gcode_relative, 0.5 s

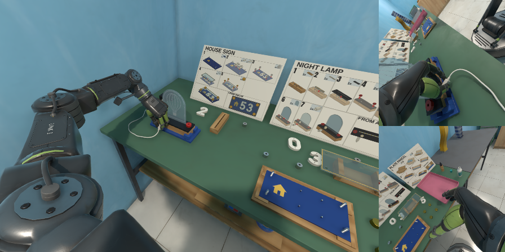R 320 -364 1107, 56 52 -65, 47 -84 -27, 96, tips 15 -12 123, 21 106 124, 4 106 125, -13 107 122, -28 104 102. L 439 510 819, 15 1 -99, -11 99 0, 4, tips 24 -39 123, 25 -63 126, 3 -55 124, -10 -43 56, -22 -42 51. Base. Head 39 41. Camera 81 52 1305, 59 47 -66, 63 -78 0

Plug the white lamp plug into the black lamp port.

T1 G91 G1 X-0.3 Y-0.5 Z-0.1
T2 G91 G1 X4.6 Y0.4 Z0.0 A0.0 B0.0 C0.0 S0.0
